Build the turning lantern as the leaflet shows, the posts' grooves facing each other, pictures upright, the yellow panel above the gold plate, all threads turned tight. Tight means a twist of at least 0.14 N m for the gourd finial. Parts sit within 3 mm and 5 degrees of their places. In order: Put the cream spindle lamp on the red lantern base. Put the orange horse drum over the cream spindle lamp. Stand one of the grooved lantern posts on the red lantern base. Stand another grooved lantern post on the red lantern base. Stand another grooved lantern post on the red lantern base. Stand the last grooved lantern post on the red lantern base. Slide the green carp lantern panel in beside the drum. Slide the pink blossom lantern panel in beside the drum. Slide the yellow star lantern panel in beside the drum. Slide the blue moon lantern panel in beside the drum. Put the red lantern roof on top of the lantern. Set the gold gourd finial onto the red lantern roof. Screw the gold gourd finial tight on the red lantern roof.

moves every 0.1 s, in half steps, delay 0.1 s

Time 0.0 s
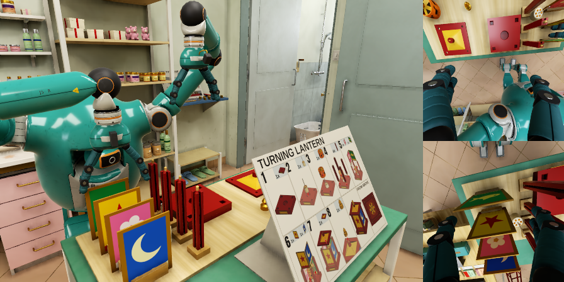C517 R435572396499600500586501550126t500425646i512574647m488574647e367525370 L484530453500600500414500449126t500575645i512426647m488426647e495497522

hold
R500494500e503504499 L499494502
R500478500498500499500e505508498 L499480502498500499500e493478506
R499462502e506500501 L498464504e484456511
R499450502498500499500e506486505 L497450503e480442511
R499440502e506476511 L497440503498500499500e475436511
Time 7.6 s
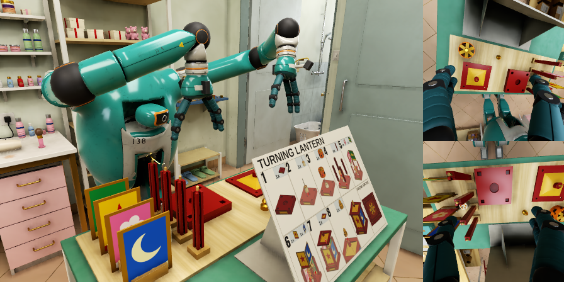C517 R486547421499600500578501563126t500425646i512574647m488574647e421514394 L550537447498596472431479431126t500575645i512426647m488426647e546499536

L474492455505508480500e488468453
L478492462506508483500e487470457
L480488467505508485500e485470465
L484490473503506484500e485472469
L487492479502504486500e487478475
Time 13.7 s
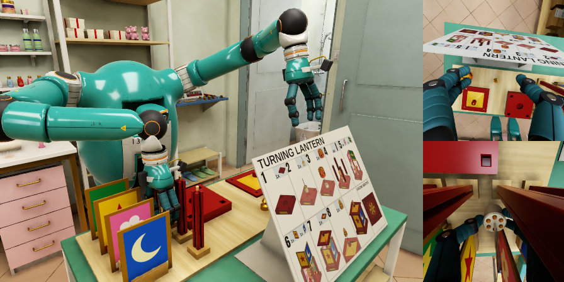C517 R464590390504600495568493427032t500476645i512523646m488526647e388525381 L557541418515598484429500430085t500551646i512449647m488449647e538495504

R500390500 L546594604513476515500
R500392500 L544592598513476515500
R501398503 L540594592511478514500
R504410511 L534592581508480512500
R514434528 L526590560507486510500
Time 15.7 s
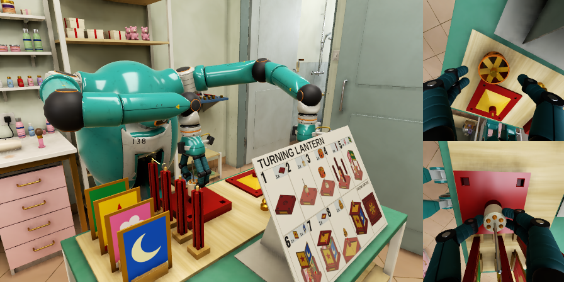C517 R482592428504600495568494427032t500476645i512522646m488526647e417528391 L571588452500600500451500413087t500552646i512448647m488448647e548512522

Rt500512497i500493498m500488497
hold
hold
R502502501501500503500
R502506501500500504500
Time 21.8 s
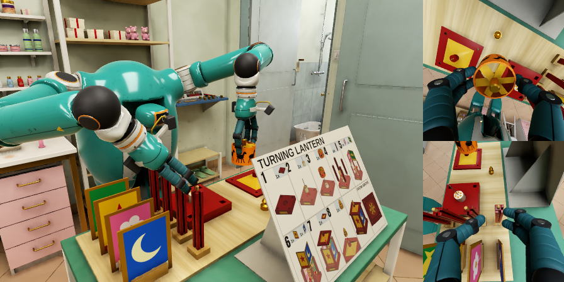C517 R478566374552573544563501423033t500475645i512526647m488524646e381536381 L514565437501600501450501413063t500543645i512463647m488463647e539498505

R501510494 L397500471
R501504498 L399504472e462490437
L411516473e463496442
L425532477e466508448
L448542483
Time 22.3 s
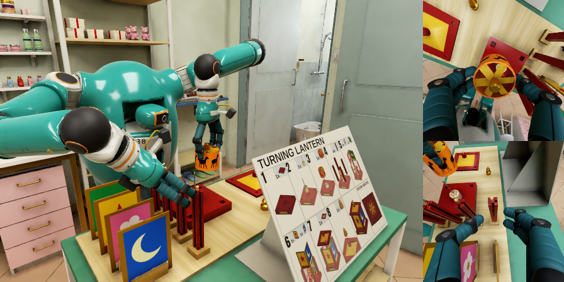C517 R478568372554571545563501422034t500474646i512525647m488525647e381537381 L488567429501600501450501413063t500543645i512463647m488463647e530497489

L473546492
L488536497
L496520498
hold
hold
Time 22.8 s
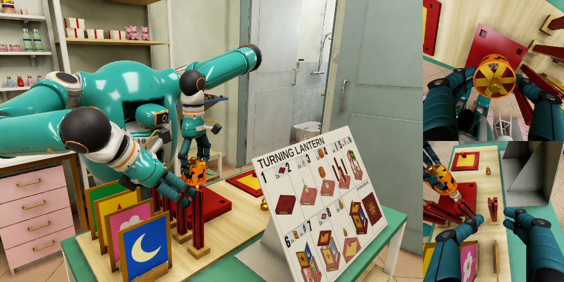C517 R478568372554571544563500422034t500474646i512525647m488525647e381537381 L482576428501600501450501413063t500543645i512463647m488463647e528501485

L500500500
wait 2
L502502501
L503506503502500501500
L503510503
L504510502
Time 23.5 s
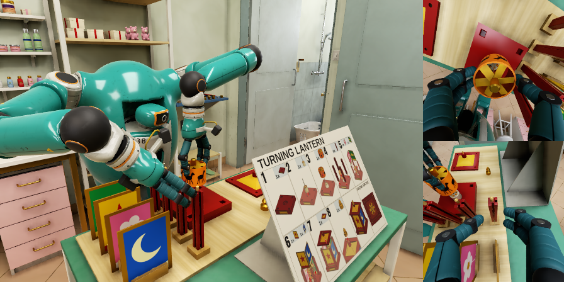C517 R478568372554571544563500422034t500474646i512525647m488525647e381537381 L482577428500600501450501413063t500543645i512463647m488463647e528501485

L502510501
L500510500
L500510500
L500510500
L500510500
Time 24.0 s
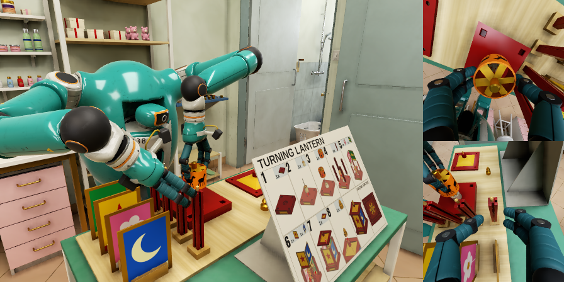C517 R478568372554571544563500422034t500474646i512525647m488525647e381537381 L483580428500600501450501413063t500543645i512463647m488463647e529503485

L500510500
L500508500
L500508500
L500510500
L500510500
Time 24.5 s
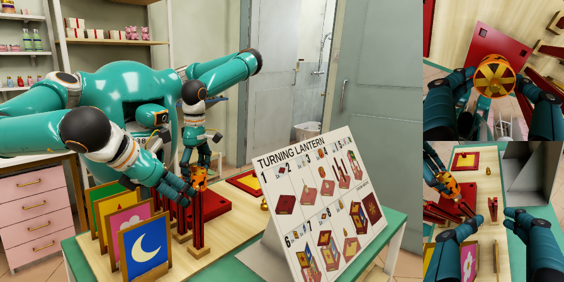C517 R478568372554571544563500422034t500474646i512525647m488525647e381537381 L483582428500600501450501413063t500543645i512464647m488463647e529504484

hold
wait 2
Lt500493499i500505499m500506499
L500502500t500499500i500501500m500501500
Lt500501500i500499500m500499500
Lt500502500i500497500m500497500
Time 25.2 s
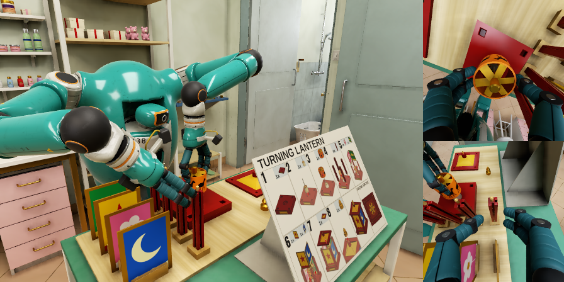C517 R478568372554571544563501422034t500474646i512525647m488525647e381537381 L483583428500600501450501413066t500545645i512462647m488461647e529505484

Lt500503500i500496500m500496500
Lt500507500i500490500m500491500
Lt500509500i500489500m500490500
Lt500504500
Lm500496500
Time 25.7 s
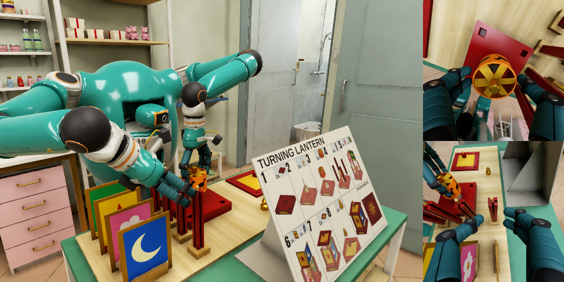C517 R478568372554571544563500422034t500474646i512525647m488525647e381537381 L483583428500600501450501413084t500553645i512452647m488451647e529505484

L500498500t500498500
R499492502499502502500 L500490500
R499480506496506505500t500498500i500502500m500502500 L500478500
R498470519490516513500e483460494 L503458503
R499466532485528524500 L507438508t500497500i500503500m500502500
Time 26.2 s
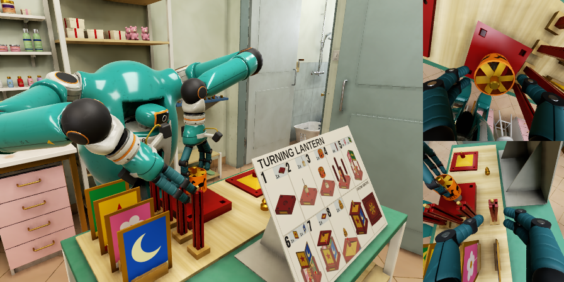C517 R478565374553575539558501419037t500473646i512526647m488526647e379533381 L483578428500600501450501413084t500551645i512450647m488450647e529502485

R496474542481538533500 L527436523t500489500i500511500m500511500
R497488547480544539500 L550454540t500488500i500512500m500512500
R498496548483546543500 L571474556i500512500m500512500
R501498547487546544500 L583490568t500495500i500512500m500512500e546490588
R500500544490546546500 L588502572500500500500t500491500i500512500m500512500e544496597
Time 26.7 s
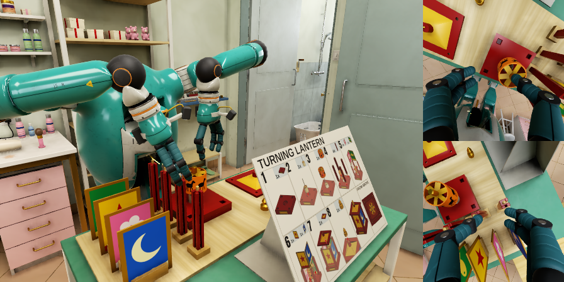C517 R477562385530595507522500402038t500472646i512527647m488527647e385518381 L498568440500600501450501413059t500539645i512464647m488463647e538496502

R500498544494544543500 L589506571t500489500i500505500m500505500e539504599
R499498537499536537500 L589526571t500494500i500505500m500505500e534516596
R499498526500528529500 L591548571t500495500i500503500m500503500e526524593
R500500515500518520500 L587572570m500504499e522532587
R500500509500510509500 L585584569t500498500m500502500e516534577
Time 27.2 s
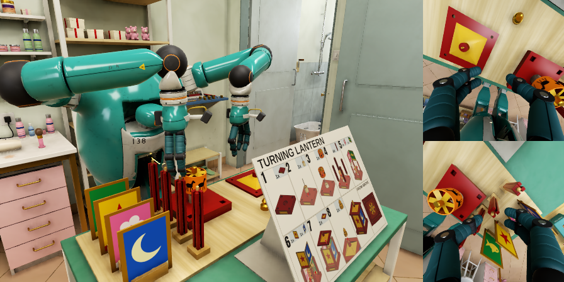C517 R476561393501600499492499400038t500472646i512527647m488527647e402512385 L522577459500600501450500413040t500530646i512472647m488472647e546501528

L574580560501500498500t500496499i500503499m500503499
L558558546t500499500i500501500m500500501
R500502500502500501500 L537540530m500500501
R500502500 L520520513m500499500
L508508506
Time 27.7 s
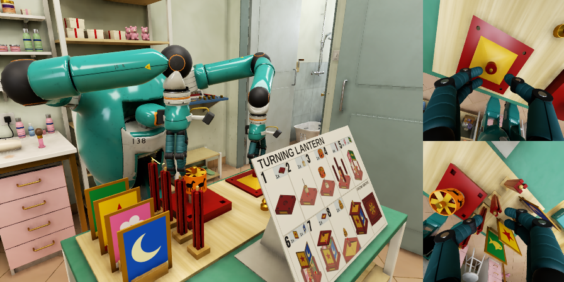C517 R476561394499600500490500401038t500472646i512527647m488527647e403512385 L536592470500600501450501413038t500528645i512473647m488473647e548507539

hold
hold
hold
R500508500
R500516500500502500500
R500534500
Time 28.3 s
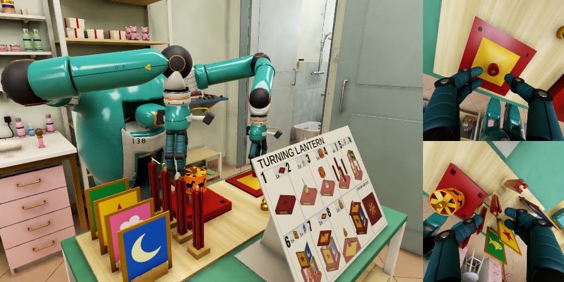C517 R476562394499600500490500401038t500472646i512527647m488527647e403513385 L536592470500600501450501413038t500528645i512473647m488473646e548507540

R501548498500504500500t500504500i500495500m500495500
R499552497t500505500i500494500
R500544500t500509500i500490500m500491500
R500530500i500494500m500495500
R500516500t500505499i500496499m500496499
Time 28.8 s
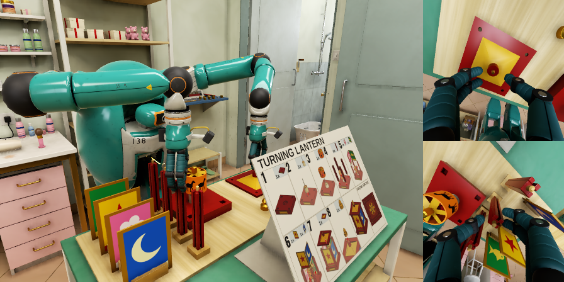C517 R476574394499600500487500401025t500478646i512520647m488521647e402519384 L536592470500600501450501413038t500528645i512473647m488473646e548507540

Rt500503500i500496500m500497500
Rt500505500i500494500m500495500
Ri500495500
Rt500501500i500499500m500499500
Rt500505498i500496498m500496498
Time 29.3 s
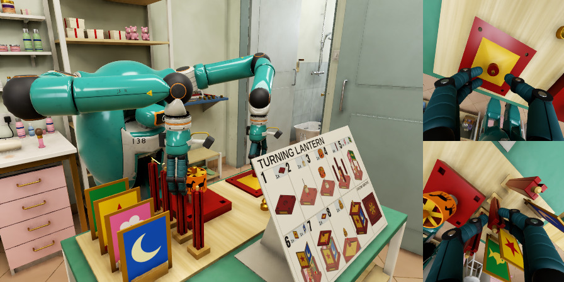C517 R476575394499600500488500401017t500483646i512515647m488517647e402519384 L536592470500600501450501413038t500528645i512473647m488473646e548507540

Rt500510496i500493497m500493497
R500498500t500513494i500490496m500491496
R500488500m500491497
R501474503500496500500t500512495i500490497m500490497
R503458503500482500500t500508497i500493498m500493498
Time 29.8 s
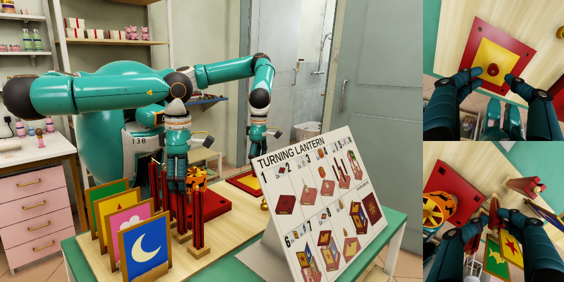C517 R476574394499600500488500401014t500485645i512515646m488516646e402518384 L536592470500600501450501413038t500528645i512473647m488473646e548507540

R502448505500464500500
R505456509500440500500
R506476511499420502500
R508490512500412500500i500492497m500492497e510494502
R506496511500408500500t500510496i500491497m500491497e507496503
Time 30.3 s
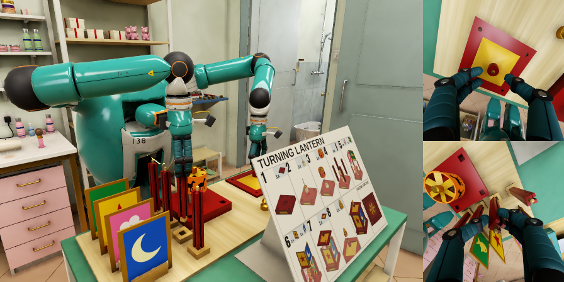C517 R477564396499600500538500408014t500484645i512515647m488516647e404514385 L536592470500600501450501413038t500528645i512473647m488473646e548507540

R504500511500408500500t500511495i500490496m500490496e507500503
R506498511500408500500t500512495m500489496
R506504511499406502500
R508500512500406500500
R507500514500406500500
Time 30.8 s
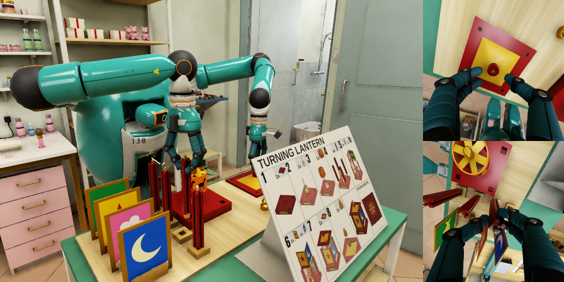C517 R478564399499600499595501470014t500485645i512514646m488516646e407515386 L536592470500600501450501413038t500528645i512473647m488473646e548507540

R505500513500408500500
R506500511500408500500e508500501
R506500511500406500500e507498503
R506500511500406500500e507500503
R506498511500408500500
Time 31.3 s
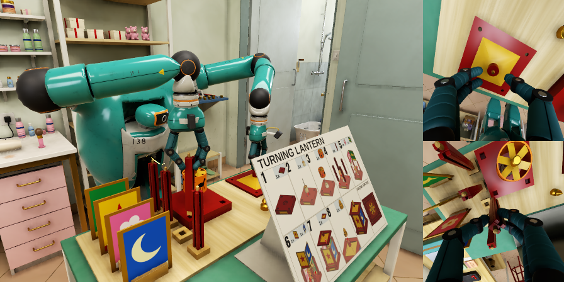C517 R480564402499600499584501554014t500485645i512514646m488516646e409516387 L536592470500600501450501413038t500528645i512473647m488473646e548507540

R504502511499410502500
R504500511500412500500
R505500509500424500500
R504502506500442500500
R503508503500464500500
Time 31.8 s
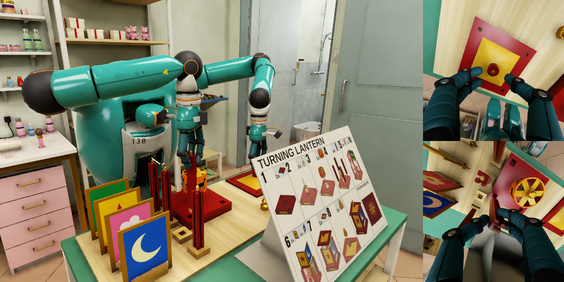C517 R481564405499600499523501597014t500485645i512514646m488516646e410517387 L536592470500600501450501413038t500528645i512473647m488473646e548507540

R501512503500482500500t500508498i500493498m500493498
hold
R500504500
Rt500508497
R500500500
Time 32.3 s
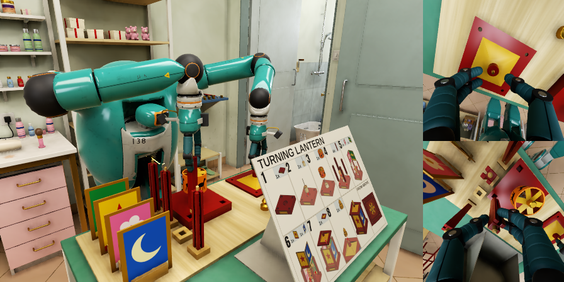C517 R482566405499600499510501599014t500484646i512514647m488516647e411518387 L536592470500600501450501413038t500528645i512473647m488473646e548507540

hold
R496502500500504500500
R494504499500506500500
R492504499500508500500
R491506500500508500500
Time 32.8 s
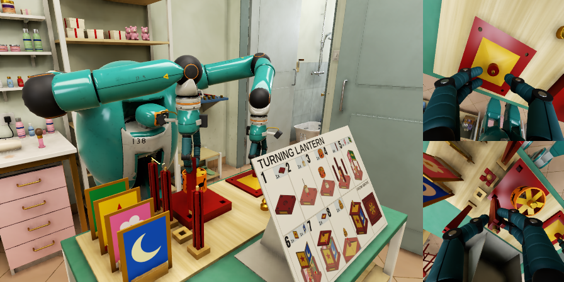C517 R480566405499600499515501599014t500484646i512514647m488516647e410519387 L536592470500600501450501413038t500528645i512473647m488473646e548507540

R493508501500506500500
R495508502500504500500
R497508501
R498510499
R500510500
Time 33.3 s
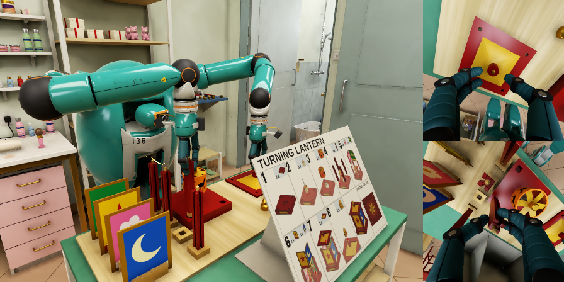C517 R479569405499600499518501598014t500484646i512514647m488516647e408520386 L536592470500600501450501413038t500528645i512473647m488473646e548507540

R500510500
R500512500
R500512500
R500510500
R500508500e498498499
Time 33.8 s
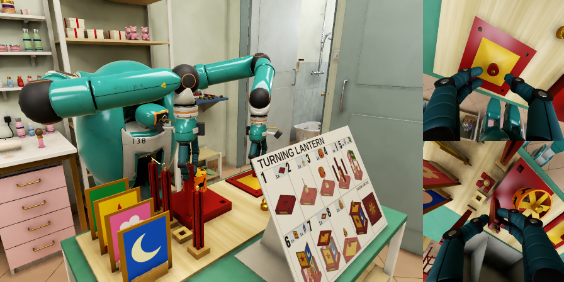C517 R479572405499600499518501598014t500484646i512514647m488516647e408522386 L536592470500600501450501413038t500528645i512473647m488473646e548507540

R500506500e498496499
hold
Rt500510496i500493497m500492497
Rt500511495i500492497m500491497
Rt500509497i500493498m500493498
Rt500503499i500498499m500498499
R500500500t500499500i500501500m500501500
Rt500498500i500502500m500502500
Rt500496500i500504500m500503500
Rt500496500i500505500m500504500
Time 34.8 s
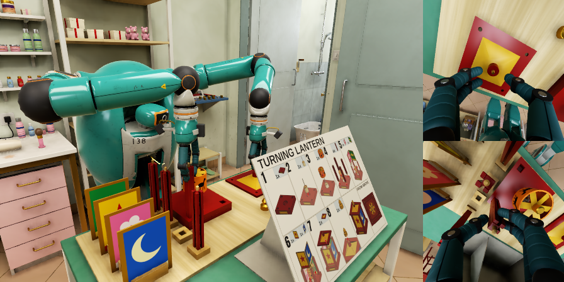C517 R479572405499600499518501598019t500482646i512516647m488518647e408521386 L536592470500600501450501413038t500528645i512473647m488473646e548507540

Rt500492500i500510500m500509500
Ri500508500m500506500
hold
Ri500502500
R500492500
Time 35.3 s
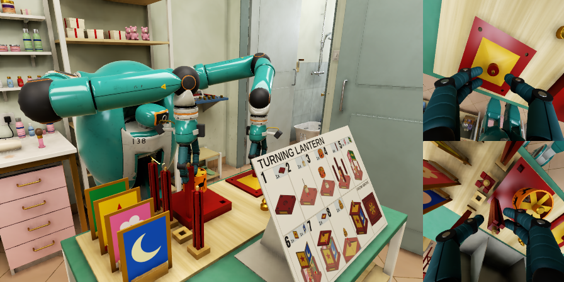C517 R479572405499600499518501598034t500474646i512525647m488525647e408521386 L536592470500600501450501413038t500528645i512473647m488473646e548507540

R500482500
R500460500
R498444499t500498500i500502500m500502500
R501440492
R505452480
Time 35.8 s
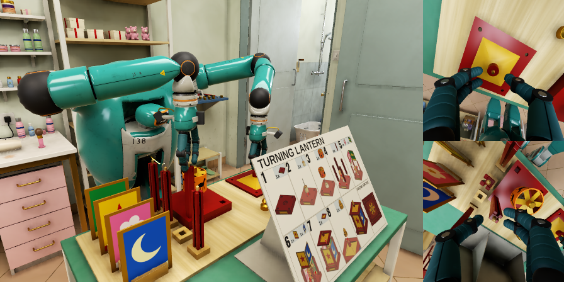C517 R479561405500600499518501598037t500473646i512526647m488526647e409516387 L536592470500600501450501413038t500528645i512473647m488473646e548507540

R513470456500496500500
R518488431500494500500
R522496416500494500500
R524500412500494500500
R520510426500494500500
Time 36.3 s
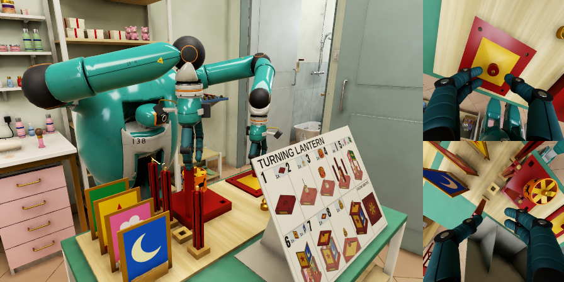C517 R484557387499600500513500599038t500472646i512527647m488527647e412514388 L536592470500600501450501413038t500528645i512473647m488473646e548507540

R515522443497494501500
R509524465
R506518483
hold
hold
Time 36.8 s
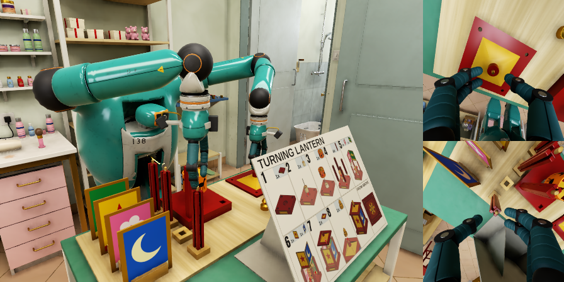C517 R486562378499600500511500599038t500472646i512527647m488527647e414516389 L536592470500600501450501413038t500528645i512473647m488473646e548507540

R500500500
hold
hold
R500506500
R500514500501498498500
R500532500e495510496
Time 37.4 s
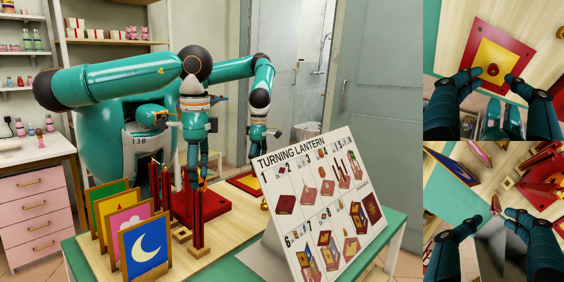C517 R486563378499600500510500599038t500472646i512527647m488527647e414517389 L536592470500600501450501413038t500528645i512473647m488473646e548507540

R500546500500498500500t500504500i500496500m500497500
R500552500t500505500i500495500m500495500
R502548501t500508500i500492500m500492500
R500532500t500512500i500488500m500488500
R500516500t500503499i500498499m500498499
